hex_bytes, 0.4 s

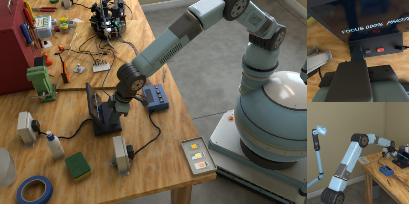R -198 860 755, -41 91 -10, -23 1 97, 0. Camera 904, -3 71 70, 100 4 0

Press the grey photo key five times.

82180379F800800800FF3
